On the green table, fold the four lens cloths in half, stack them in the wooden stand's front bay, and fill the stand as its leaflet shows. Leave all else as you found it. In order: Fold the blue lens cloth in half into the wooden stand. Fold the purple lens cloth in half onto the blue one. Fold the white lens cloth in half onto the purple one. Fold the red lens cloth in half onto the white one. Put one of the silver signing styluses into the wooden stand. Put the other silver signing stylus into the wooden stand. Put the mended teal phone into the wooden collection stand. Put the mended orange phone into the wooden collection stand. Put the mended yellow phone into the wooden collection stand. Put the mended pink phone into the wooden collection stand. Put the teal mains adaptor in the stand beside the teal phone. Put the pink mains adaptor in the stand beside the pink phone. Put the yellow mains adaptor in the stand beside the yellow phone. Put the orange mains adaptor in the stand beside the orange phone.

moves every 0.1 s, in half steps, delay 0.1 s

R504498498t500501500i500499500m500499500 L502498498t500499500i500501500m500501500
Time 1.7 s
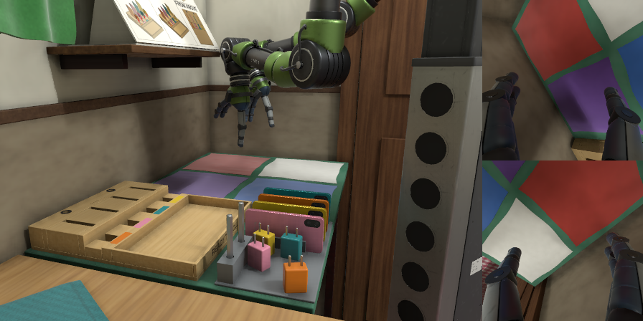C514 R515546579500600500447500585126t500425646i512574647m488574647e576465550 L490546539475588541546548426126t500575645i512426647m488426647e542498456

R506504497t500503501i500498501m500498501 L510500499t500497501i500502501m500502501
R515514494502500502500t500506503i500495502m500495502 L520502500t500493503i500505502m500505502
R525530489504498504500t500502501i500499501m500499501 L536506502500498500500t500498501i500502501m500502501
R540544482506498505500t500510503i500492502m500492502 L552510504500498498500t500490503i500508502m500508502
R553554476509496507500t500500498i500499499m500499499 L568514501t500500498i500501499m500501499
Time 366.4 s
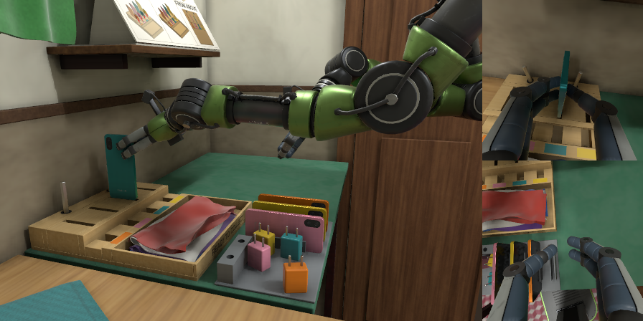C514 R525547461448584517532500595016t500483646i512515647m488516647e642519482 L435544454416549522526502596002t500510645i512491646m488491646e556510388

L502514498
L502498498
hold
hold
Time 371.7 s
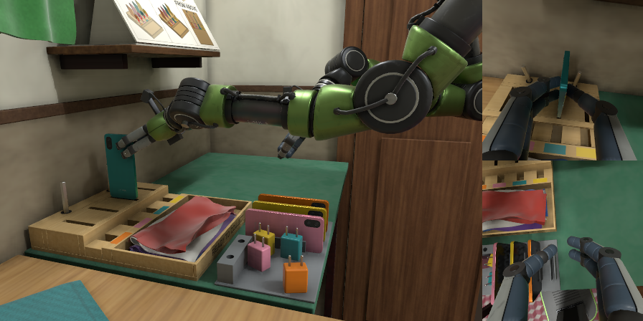C514 R525547461448584517532500595016t500483646i512515647m488516647e642519482 L435544454416550523527501596002t500510645i512491646m488491646e556509388

L502512498
L502512498
L502512498
L502512500
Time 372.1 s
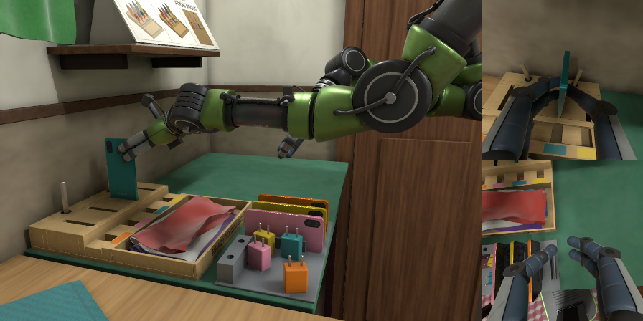C514 R525547461448584517532500595016t500483646i512515647m488516647e642519482 L435546453416550523527501596002t500510645i512491646m488491646e556509388

L502512500
L502512500
L504514498
L504514498
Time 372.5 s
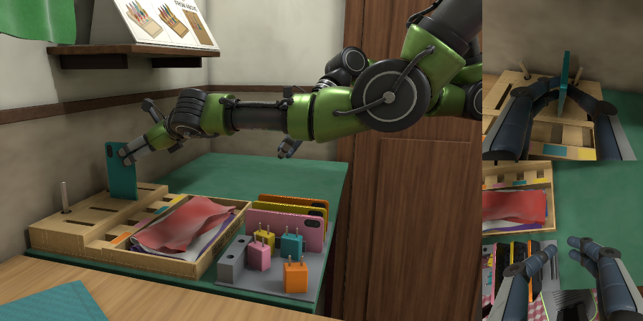C514 R525547461448584517532500595016t500483646i512515647m488516647e642519482 L435549454416550523527501596002t500510645i512491646m488491646e555509388

L502512498
L502512498
L502512498
L502512498
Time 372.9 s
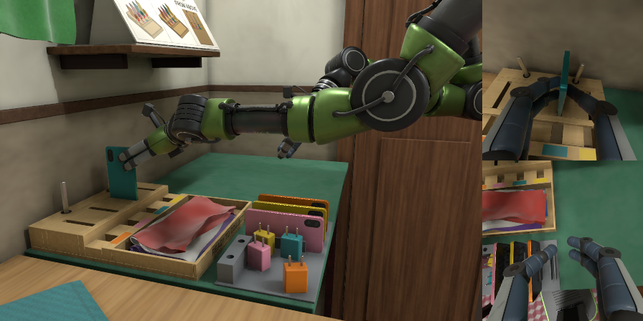C514 R525547461448584517532500595016t500483646i512515647m488516647e642519482 L435551454416550523527501596002t500510645i512491646m488491646e555509388

L502512498
L502514498
L504512498
hold
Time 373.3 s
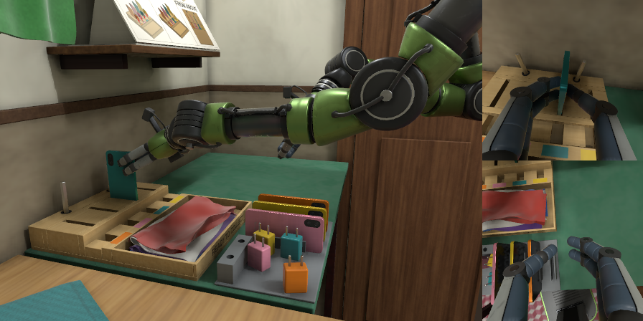C514 R525547461448584517532500595016t500483646i512515647m488516647e642519482 L435554454416550523527501596002t500510645i512491646m488491646e554508388

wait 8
L502498498
hold
hold
hold
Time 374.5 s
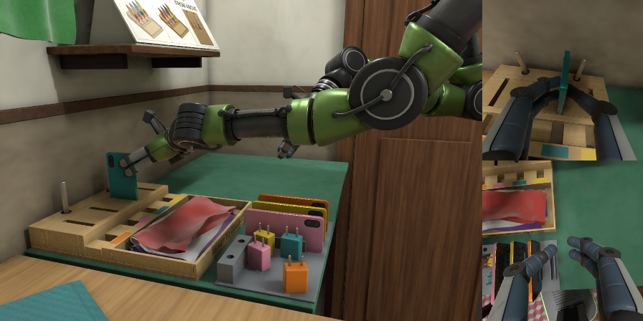C514 R525547461448584517532500595016t500483646i512515647m488516647e642519482 L435554453416549523527501596002t500510645i512491646m488491646e554508388

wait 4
Lt500484493i500518491m500515494
Lt500494498i500507497m500506498
Lt500501500i500499500m500499500
Lt500502500i500498500m500498500
Lt500503500i500497500m500497500
Lt500504500i500496500m500496500
Lt500505500i500495500m500495500
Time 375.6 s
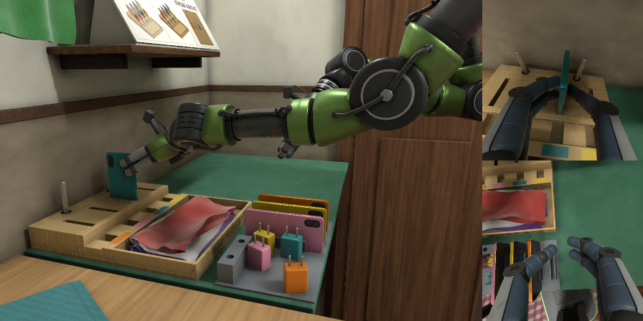C514 R525547461448584517532500595016t500483646i512515647m488516647e642519482 L435554453416550523527500596008t500513645i512489646m488488646e554508388

hold
Li500497500
hold
hold
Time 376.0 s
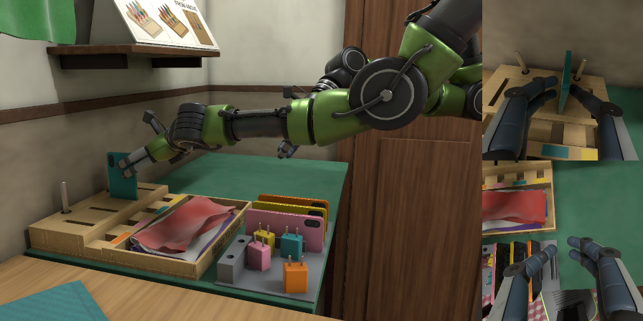C514 R525547461448584517532500595016t500483646i512515647m488516647e642519482 L435554453416549523527500596017t500518645i512484646m488484646e554508388

Li500499500
hold
hold
Rt500501500m500499500 L506496497
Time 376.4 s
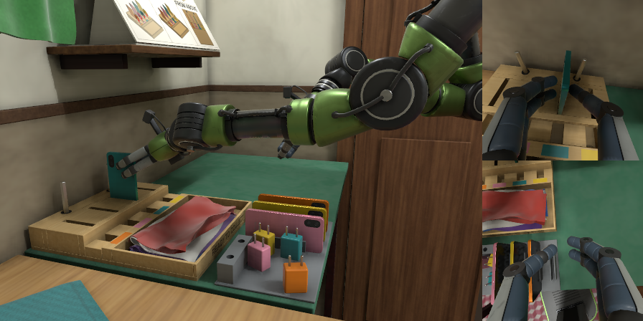C514 R525547461448584517532500595016t500483646i512515647m488516647e642519482 L435554453416549523527500596017t500518645i512483646m488484646e554508388

L515494496t500501500m500499500
L525490493
R502498496 L535484490i500499500
R503502486 L546478485m500499500
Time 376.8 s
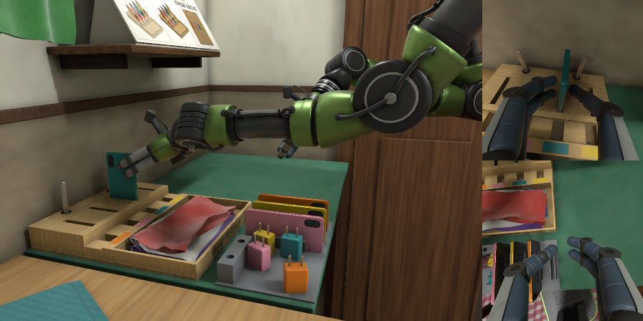C514 R525547461448584517532500595014t500484646i512515647m488516647e642519482 L437553453416550523527500596019t500519645i512483647m488483646e558511387

R503506470 L554472480t500501500i500498500m500499500
R503512450 L562468468500502504500i500499500
R503516432 L565464457501504508500t500502500i500498500m500498500
R503522420 L565462437503504512500i500499500
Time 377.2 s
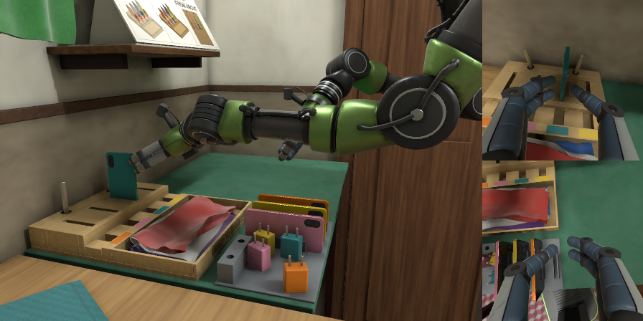C514 R525548456448584517532500595014t500484646i512515647m488516647e640520486 L446549449416549524528501596021t500519645i512482647m488482646e568517382

R501526416 L565458421502506518500i500498500m500498500
R500530422 L565458402503508525500t500501500i500499500
R499530436 L566458392503512530500t500501500i500499500m500499500
R501534456 L567460387505512533500i500499500m500499500
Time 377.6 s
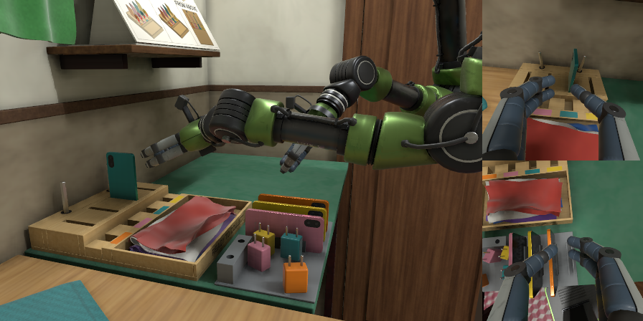C514 R525553443449584517532500595014t500484646i512515647m488516647e634521490 L456543436413540528531502595024t500521645i512480647m488480646e583523373

R499534472 L569462385504512535500
R498536486 L570468391504512535500
R497538492 L571474397504512535500
R494538495 L574478407504512535500
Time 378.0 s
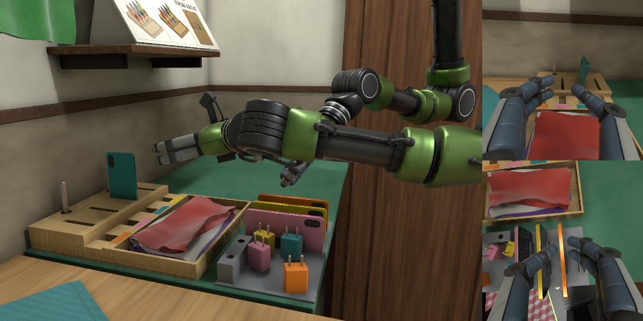C514 R524558438448584517532500595014t500484646i512515647m488516647e632522490 L467537418409523535537507593025t500522645i512479647m488479647e598525367

R496536500 L576482414504512535500
R496536502 L579486418504512535500
R498534502 L581488420504512535500
R498530502 L583488422504512537500
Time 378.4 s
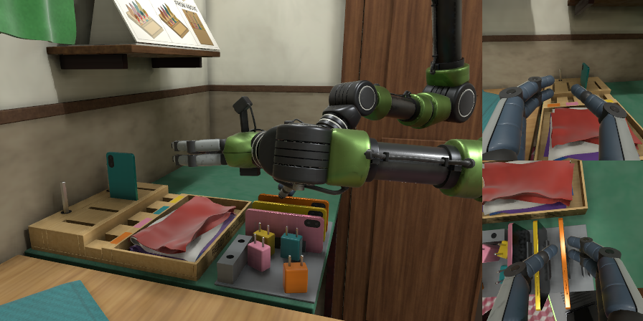C514 R523564438449584517532500595014t500484646i512515647m488516647e631522489 L479534404409505542542512590025t500522645i512479647m488479647e610525366

R498526502 L583490424504514539500
R498520502 L584492427506514541500
R500514500 L584494429506514541500
R500508500 L581496436506514539500
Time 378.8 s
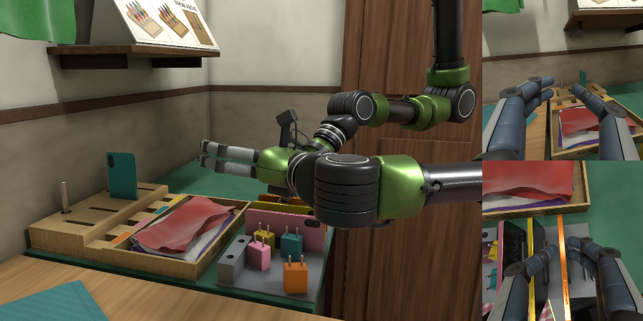C514 R522569438448584517532500595014t500484646i512515647m488516647e631522489 L492532392414486549546519587025t500522645i512479647m488479647e616524369

L573498443504512535500
L559500456503510528500
L546500467504508523500
R502500500502500500500 L528500479
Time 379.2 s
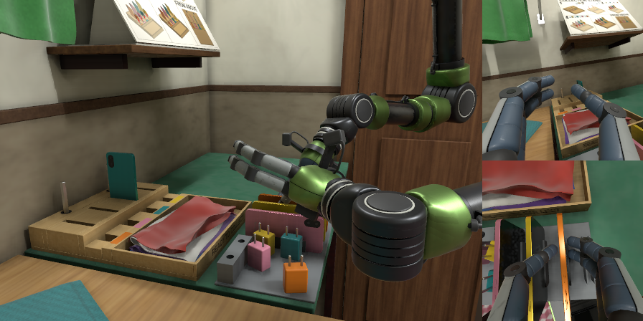C514 R522569438448584517532500595014t500484646i512515647m488516647e631522489 L504531384421470554548526584025t500522645i512479647m488479647e617524372

hold
hold
hold
L502500500
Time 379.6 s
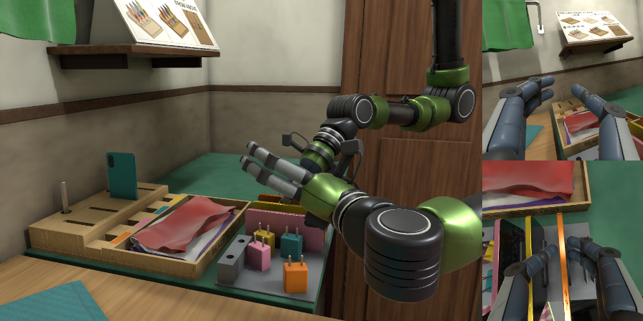C514 R522570438448584518532500595014t500484646i512515647m488516647e631522489 L506531382424466555548527584025t500522645i512479647m488479647e616524372

hold
hold
hold
L500500502
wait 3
L502500500
hold
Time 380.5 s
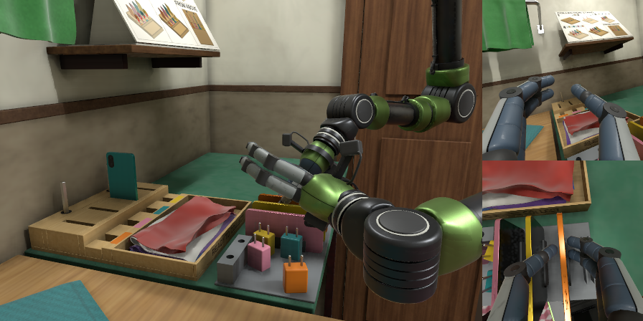C514 R522570438448584518532500595014t500484646i512515647m488516647e631522489 L506531382424466555548527584025t500522645i512479647m488479647e616524372

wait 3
Rt500504500i500497500m500496500
Rt500506500i500495500m500494500
hold
Rt500506500i500495500m500494500
Rt500501500i500495500m500499500
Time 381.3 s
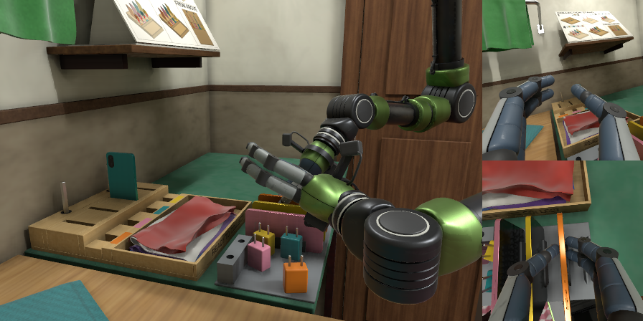C514 R522569438448584518532500595006t500488646i512511647m488511648e631522489 L506531382424466555548527584025t500522645i512479647m488479647e616524372

Rt500504498i500497499m500496498
Rt500513494i500491496m500489495
Rt500521489i500486493m500483492
Rt500523487i500483492m500481491
Rt500523487i500483491m500481491
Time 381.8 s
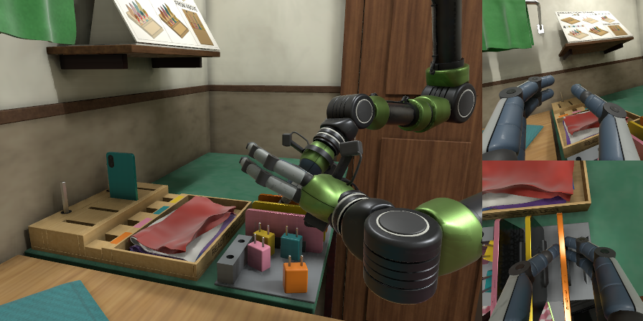C514 R522570438448584518532500595002t500490645i512510647m488510647e631522489 L506531382424466555548527584025t500522645i512479647m488479647e616524372

Rt500522488
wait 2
R502490500
R502480500
R502464500
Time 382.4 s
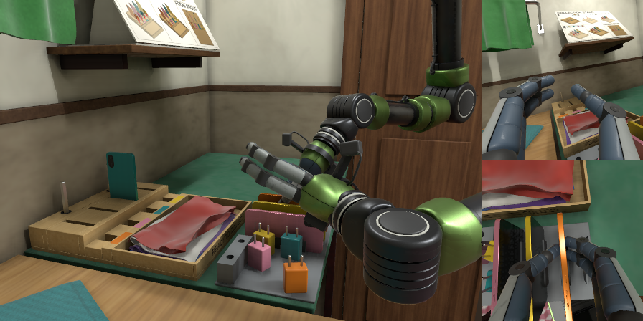C514 R522569438448584518532500595002t500491645i512510646m488510647e631522489 L506531382424466555548527584025t500522645i512479647m488479647e616524372

R500452500
R496432498498500500500
R490414495494500497500
R483404492492502495500
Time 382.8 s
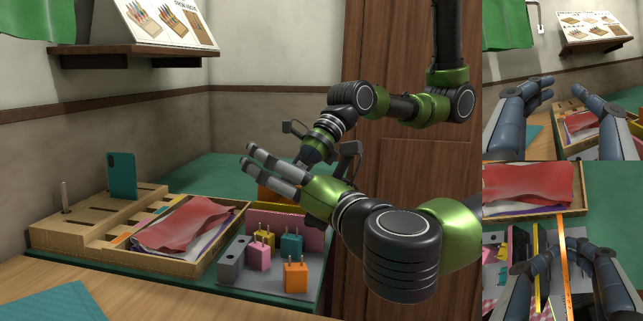C514 R522559438449584517532501595002t500491645i512510646m488510647e630522488 L506531382424466555548527584025t500522645i512479647m488479647e616524372

R475406491491502493500
R463412486485504490500
R448420482479506488500
R430426474474508483500
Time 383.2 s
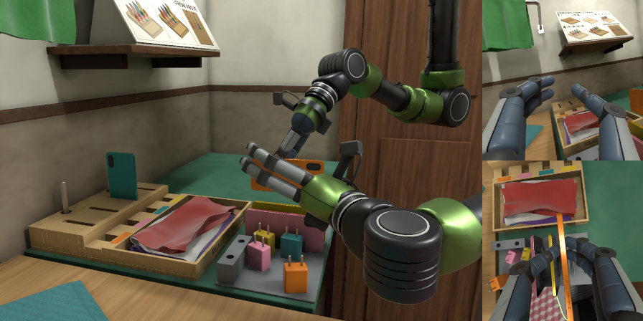C514 R516545436453588511534506594002t500491645i512510646m488510647e622524482 L506531382424466555548527584025t500522645i512479647m488479647e616524372

R417430469468508480500 L502500502
R407434466464510478500 L503502508500500502500
R403436465462510478500 L508504519500502504500
R403442465462510478500 L515512544501504510500
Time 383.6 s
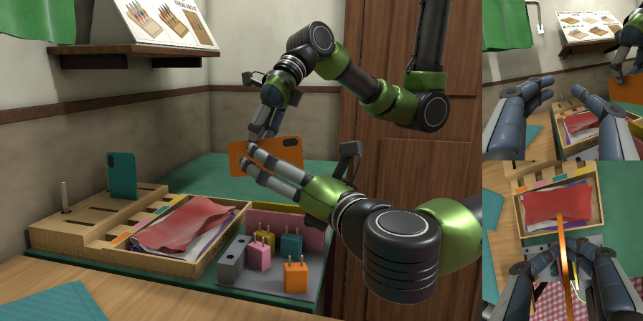C514 R502535430464593496540519590002t500491645i512510646m488510647e602525474 L506532383424465555548527584025t500522645i512479647m488479647e616524372

R411448466464508478500 L523520571502506516500
R425458472470508481500 L528526592502506520500
R440466479475506485500 L528526598502506520500
R461478486483504490500 L519516587502506516500
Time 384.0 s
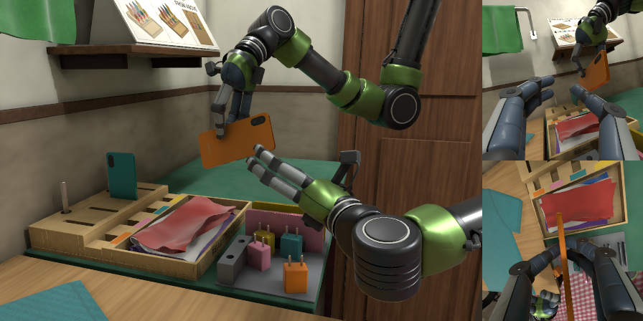C514 R489528425474595481547530583002t500491645i512510646m488510647e585522470 L510535395429457556547531583025t500522645i512479647m488479647e619524370

L508506573501504512500
R492494497 L496496556501504508500
R498496500 L487488543
L487490527
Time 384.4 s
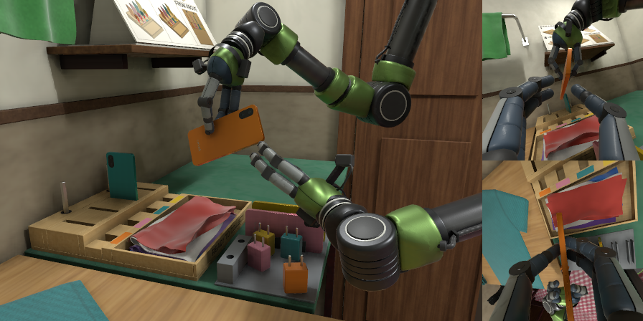C514 R486527424476594477548532582002t500491645i512510646m488510647e581521469 L510535406433453557547532582025t500522645i512479647m488479647e619524368

hold
hold
Rt500521489m500480490 L502498502
hold
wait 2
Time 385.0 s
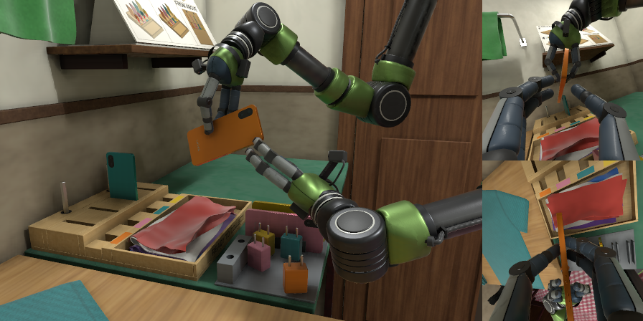C514 R486527424476594477548532582002t500491645i512510646m488510647e582521469 L509535407433453558548533582025t500522645i512479647m488479647e618524367

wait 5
L498496504500500504500
L493494507499500506500i500501500
L489490513497500508500t500497499i500503499m500503499
L484488516497500510500t500498500i500503500m500502500
L480484520t500495499i500504499m500504499
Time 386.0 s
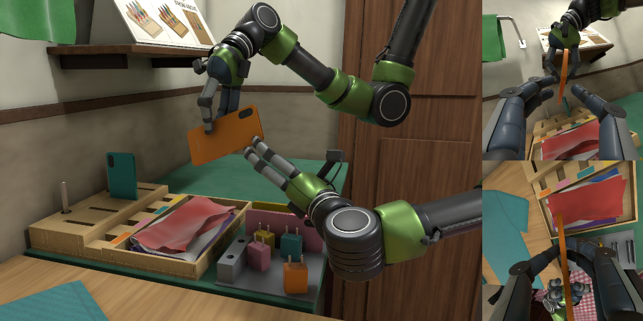C514 R486527424476594477548532582002t500491645i512510646m488510647e582521469 L507534409435451558547534581023t500521645i512481646m488480646e616524367

L478482522499500506500t500499501i500502501m500502501
L480484520t500496499i500504499m500504499
L484486516t500500501i500500501m500501501
L489488513
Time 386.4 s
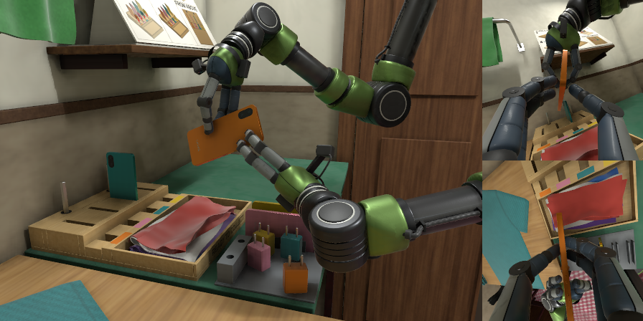C514 R486527424476594477548532582002t500491645i512510646m488510647e582521469 L504532412436449558545536581017t500517645i512484646m488484646e613525366

L493490509
hold
L500496502
hold
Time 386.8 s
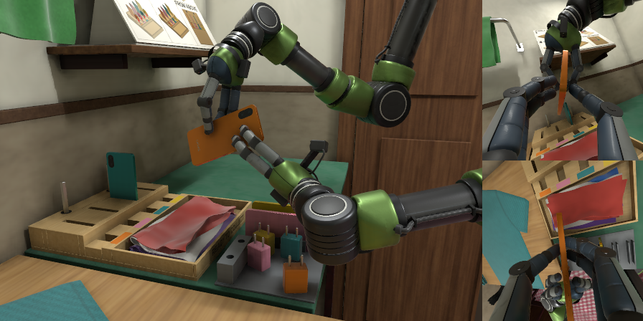C514 R486527424476594477548532582002t500491645i512510646m488510647e582521469 L502530413436449558545536581018t500518646i512483647m488483647e612525366

hold
Lt500494500i500506500m500506500
hold
Li500506500m500506500
Lt500494500i500507500m500506500
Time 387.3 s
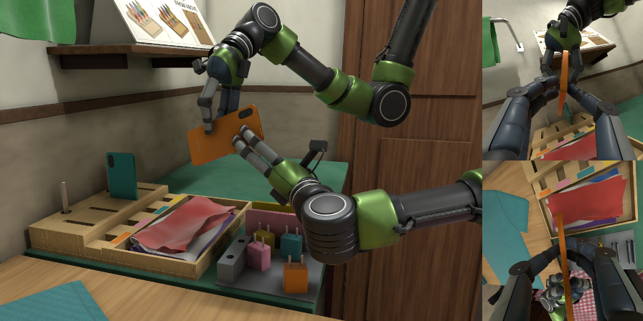C514 R486527424476594477548532582002t500491645i512510646m488510647e582521469 L502530413436449558545536581008t500513646i512488647m488488647e612525366

Lt500494500i500506500m500506500
Lt500499499i500502499m500502499
Lt500490495i500508496m500509496
Lt500481489i500515492m500515492
Lt500475485i500520489m500520489
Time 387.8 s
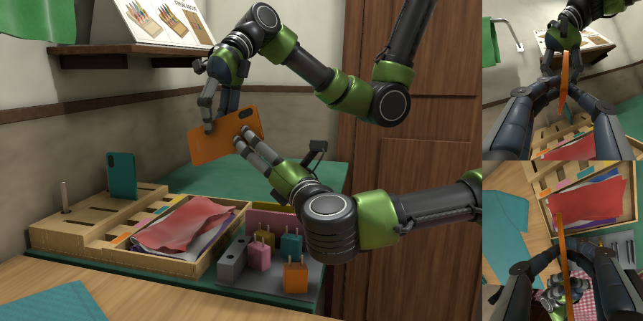C514 R486527424476594477548532582002t500491645i512510646m488510647e582521469 L502530413436449558545536581004t500511646i512490647m488490647e612525366

Lt500476486i500519490m500520490
Lt500477487
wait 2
Rt500511495i500491496m500489495
Rt500499500i500499500m500499500
Rt500498500i500501500m500501500
Rt500497500i500503500m500503500
